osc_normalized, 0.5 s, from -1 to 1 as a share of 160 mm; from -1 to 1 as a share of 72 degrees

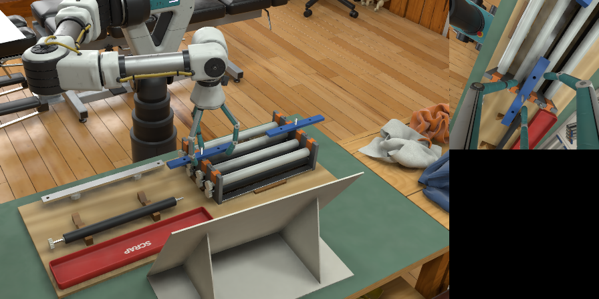R 494 -75 103, 0 0 -100, 100 0 0, 76, tips 0 -23 199, 48 28 199, -48 28 199. Base. Camera 1524 -677 958, -69 44 -58, 51 86 4

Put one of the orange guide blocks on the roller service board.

[-0.028, -0.015, 0.204, -0.002, -0.005, -0.014, 0.15, 0.000, 0.000, 0.000, 0.000, 0.000, 0.000, 0.000, 0.000, 0.000, 0.000, 0.000, 0.000]
